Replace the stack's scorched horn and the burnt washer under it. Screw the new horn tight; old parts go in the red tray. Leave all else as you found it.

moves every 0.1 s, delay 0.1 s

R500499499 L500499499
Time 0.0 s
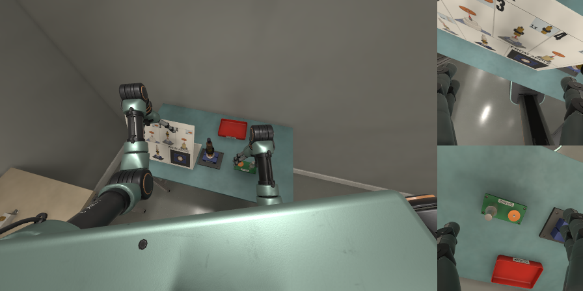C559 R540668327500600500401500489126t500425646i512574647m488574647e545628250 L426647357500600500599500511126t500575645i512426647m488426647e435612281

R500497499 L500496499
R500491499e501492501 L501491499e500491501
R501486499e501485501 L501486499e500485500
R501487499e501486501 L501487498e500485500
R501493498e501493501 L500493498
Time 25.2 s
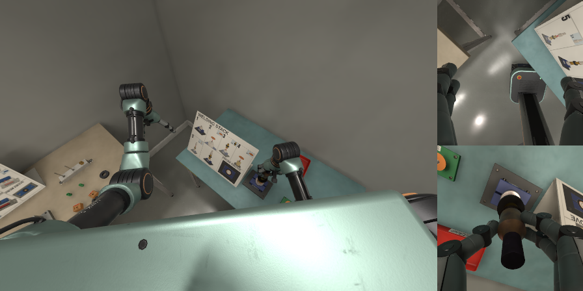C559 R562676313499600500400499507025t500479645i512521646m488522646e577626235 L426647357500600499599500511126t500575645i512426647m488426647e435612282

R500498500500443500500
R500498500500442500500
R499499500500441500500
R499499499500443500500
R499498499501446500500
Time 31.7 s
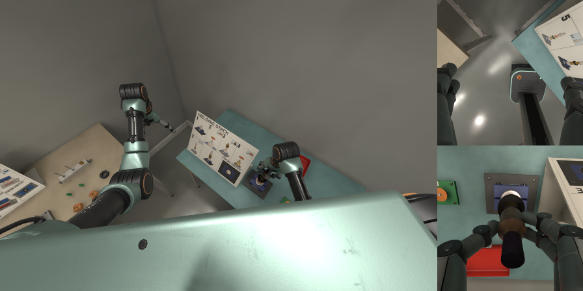C559 R562675313500600500412500547026t500479645i512521646m488522646e577627235 L426647357500600499599500511126t500575645i512426647m488426647e435612282

R500499500500442500500
R500499500500441500500
R500499500500441500500
R499499499500443500500
R499499499501443500500
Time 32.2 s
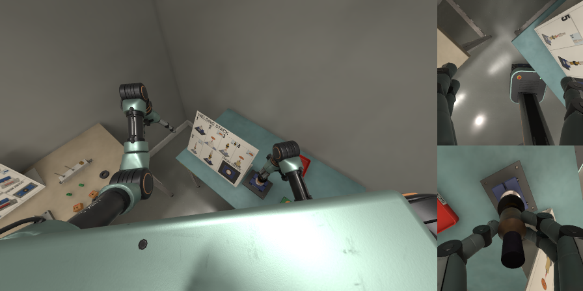C559 R562675313500600500418500443026t500479645i512521646m488522646e577627236 L426647357500600499599500511126t500575645i512426647m488426647e435612282

R499499499501443500500
R499499499500446500500
R499499498500466500500
R500499498500487500500
hold
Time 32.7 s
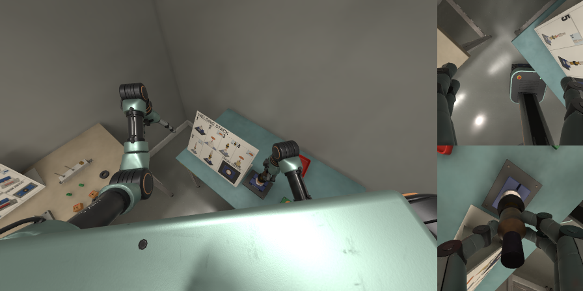C559 R561675314500600500496500400026t500479645i512521646m488522646e576627236 L426647357500600499599500511126t500575645i512426647m488426647e435612281

hold
R500499498500504500500t500506498i500496499m500496499
R500499498500511500500t500501500i500500501m500499500
R500499498500529500500t500499500i500502500m500502500
R500499498500547500500t500498500i500503500m500503500
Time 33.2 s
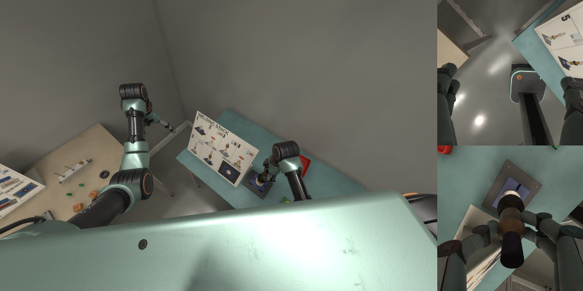C559 R561675313500600500491500400027t500478646i512521647m488522646e576627236 L426647357500600499599500511126t500575645i512426647m488426647e435612281

R500500499500556500500t500498500i500503500m500503500
R501500499500558500500i500502500m500501500
R501499499500557500500
R500499498500558500500t500499500i500501500
R500499498500557500500
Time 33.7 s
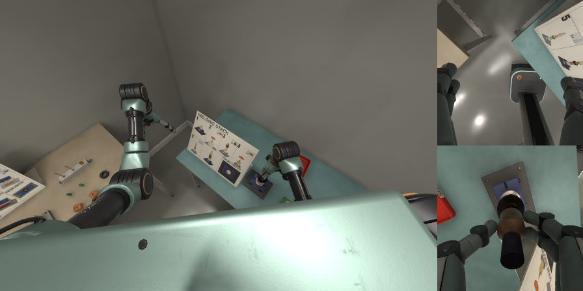C559 R562675313500600500412500453032t500475646i512524647m488525646e577627236 L426647357500600499599500511126t500575645i512426647m488426647e435612282

R500499499500558500500t500499500i500501500
R500499499500557500500t500499500m500501501
R500499498500557500500
R500499498500556500500m500501500
R499499499500556500500
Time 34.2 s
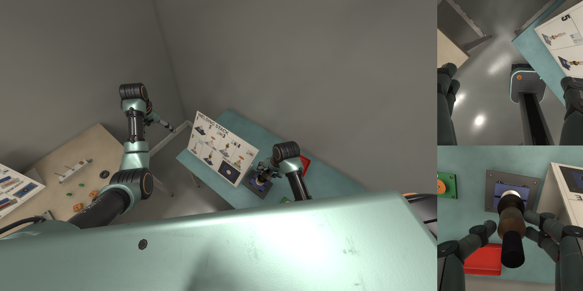C559 R562675313500600500417500556034t500474646i512525647m488526647e577627235 L426647357500600499599500511126t500575645i512426647m488426647e435612282

R499499499500558500500
R499499499500558500500
R499499499500557500500
R500499499500557500500
R500499499500557500500
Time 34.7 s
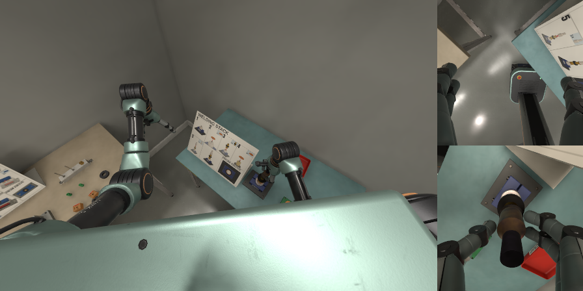C559 R561675313500600500510500600035t500474646i512525647m488526646e576627235 L426647357500600499599500511126t500575645i512426647m488426647e435612282

R499499499500557500500
R499499499500558500500
R500499500500557500500
R500500500500557500500
R500500499500553500500
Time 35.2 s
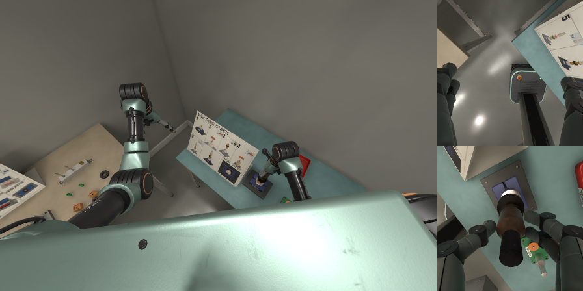C559 R561675313500600500592500538035t500474646i512525647m488526646e576627236 L426647357500600499599500511126t500575645i512426647m488426647e435612282

R500499499500535499500
hold
R499499499
hold
Rt500505500i500496500m500496500
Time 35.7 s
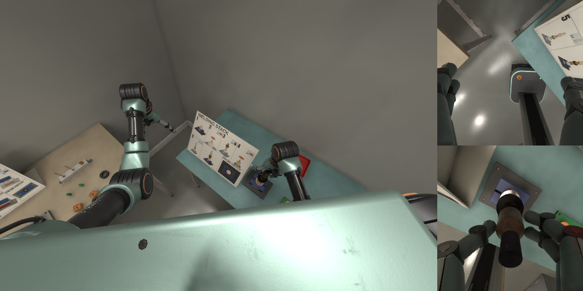C559 R561675313500600500599500488035t500474646i512525647m488526646e575627236 L426647357500600499599500511126t500575645i512426647m488426647e435612282

R500499499500498501500t500506500i500495500
R500499499500495501500t500506500i500495500m500496500
R500499499501490500500t500501499i500496500m500496500
R500499499501482500500t500505498i500497499m500498500
R500499498500466500500t500512495i500491497m500493498
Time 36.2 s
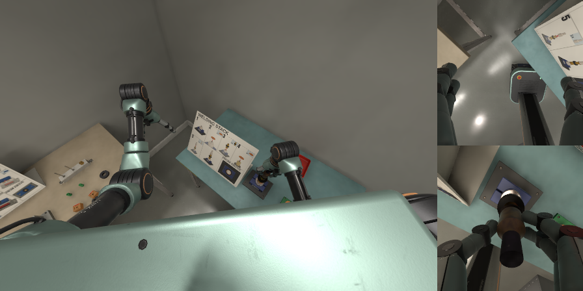C559 R561675313500600500600500497028t500477646i512522647m488522646e576627235 L426647357500600499599500511126t500575645i512426647m488426647e435612282

R500499498500452500500t500519493i500487495m500489496
R500499498500446500500i500487495m500489496
R501499498500444500500i500487495m500489496
R501499499500444500500
R501499499500444500500
